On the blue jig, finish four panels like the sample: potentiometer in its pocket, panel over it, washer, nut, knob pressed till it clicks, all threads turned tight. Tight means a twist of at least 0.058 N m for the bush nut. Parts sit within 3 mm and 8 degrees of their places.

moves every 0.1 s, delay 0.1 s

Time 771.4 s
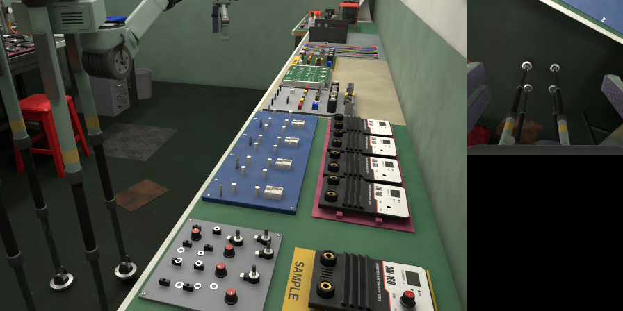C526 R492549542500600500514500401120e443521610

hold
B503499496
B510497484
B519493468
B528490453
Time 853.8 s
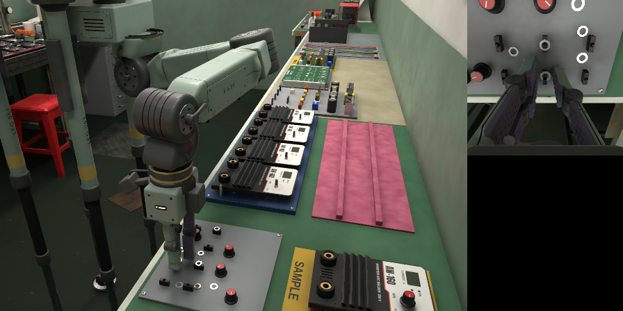C526 R477607372500600500472500404018e512543455

R500500500500500500481
hold
hold
hold
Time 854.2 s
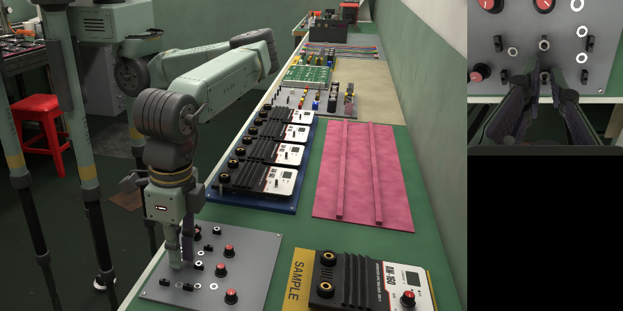C526 R477607372500600500472500404010e512543455

hold
hold
hold
hold
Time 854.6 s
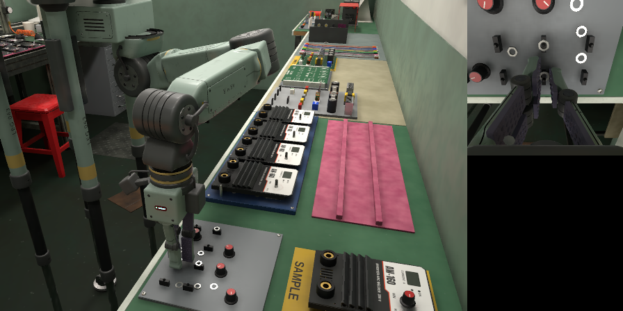C526 R477607372500600500472500404009e512543455

hold
hold
R498499502
R496499502
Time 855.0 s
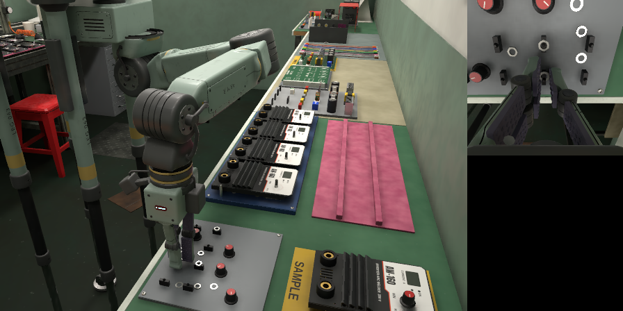C526 R477607372500600500472500404009e512543455

R495498503
R493498504
hold
hold
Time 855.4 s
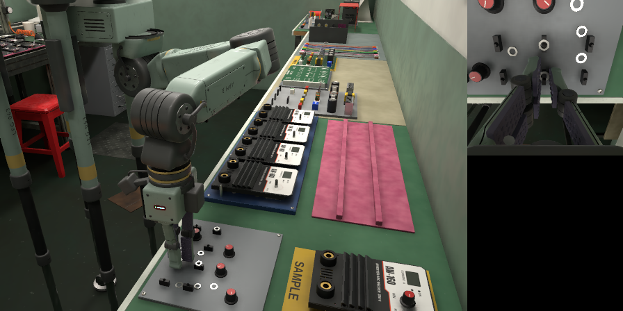C526 R477607372501600499473499404009e512543456

R491498505501501501500
R489498506
hold
R489498506
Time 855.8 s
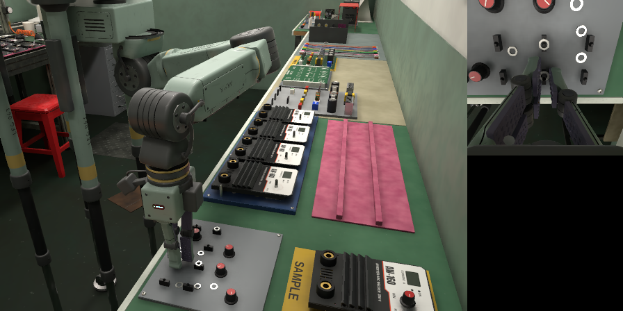C526 R477607372503600498473499404009e512542456

hold
hold
hold
R488498506
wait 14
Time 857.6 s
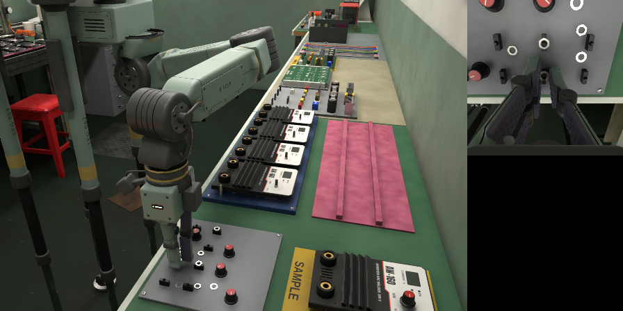C526 R477607372503600498473499404009e512542456

hold
hold
hold
hold
hold
hold
R488498506
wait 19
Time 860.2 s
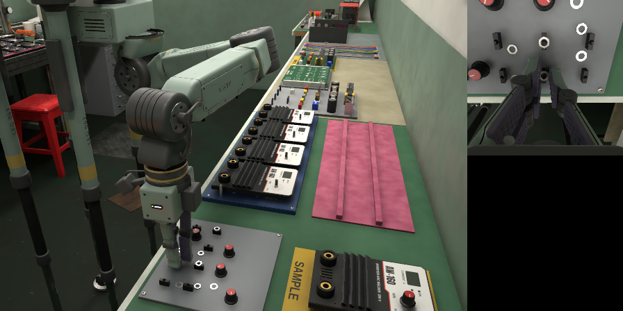C526 R476607372503600498472499404009e512542456

R492499504
hold
hold
R495499503
R498500501
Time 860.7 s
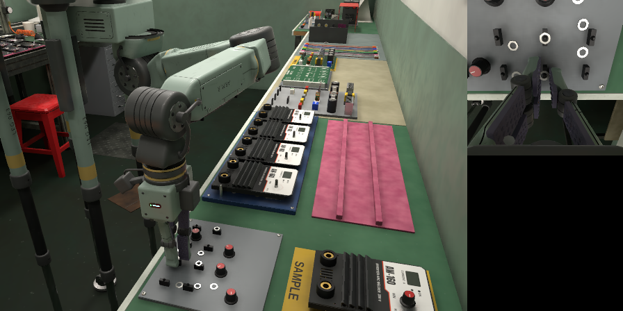C526 R476607372502600498472499404009e512542456

R501500500
R502501499
R503501498
hold
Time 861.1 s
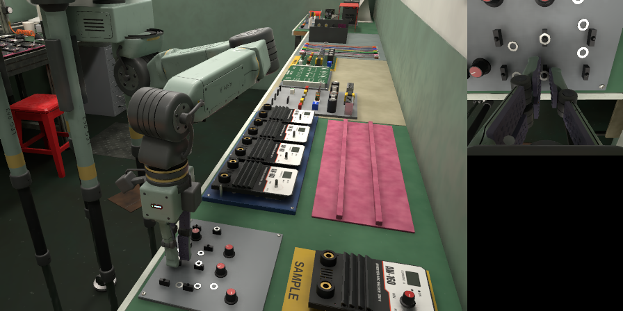C526 R476607372500600500472500404009e512543455

hold
R500500500
R500498500
R501486501
R503473502
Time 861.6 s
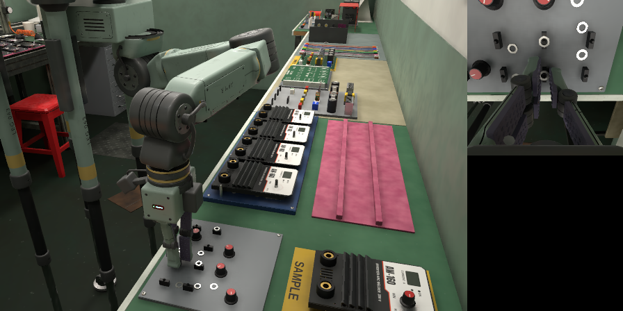C526 R477606372500600500472500404009e512542456

R508466508
R514468516
R523479526
R530490533
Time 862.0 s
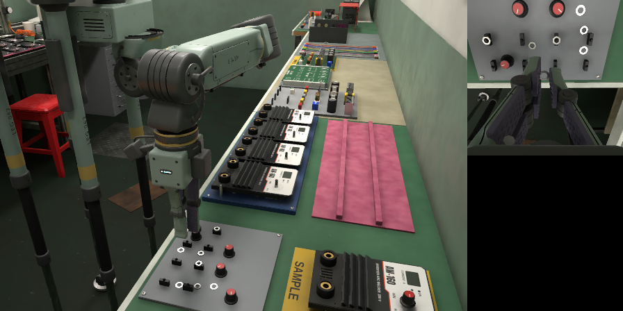C526 R484593380501600499472499404009e514536463

R534497537
R535499538
R535500538e513498543
R534500537e510498542
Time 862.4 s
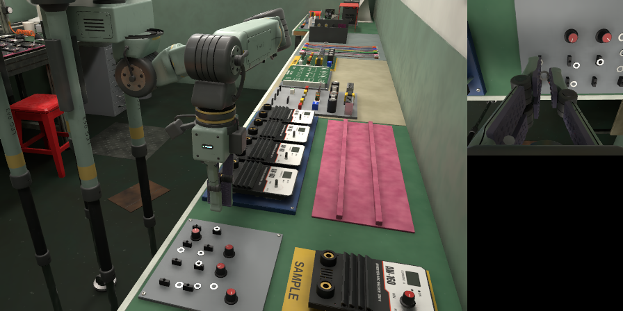C526 R497592394500600499472499404009e521536482

R534500537
R535501539
R535500538
R535501538
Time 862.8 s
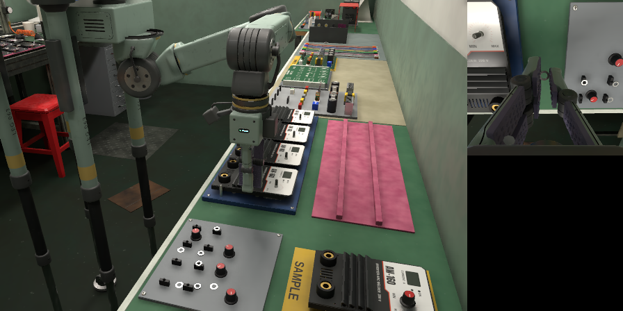C526 R512592410500600499472499404009e525537500

R530504533
R526508528
R517511519
R508512509
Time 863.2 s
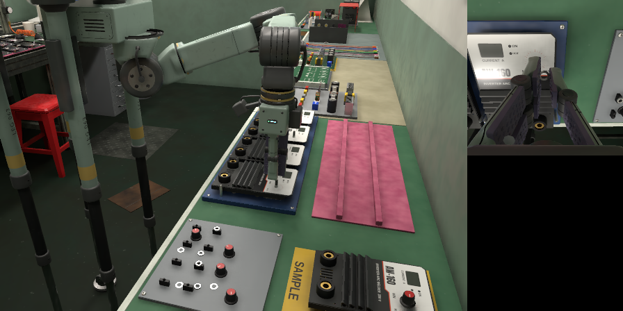C526 R523596422500600499472499404009e525540513

R502508502
hold
hold
hold
hold
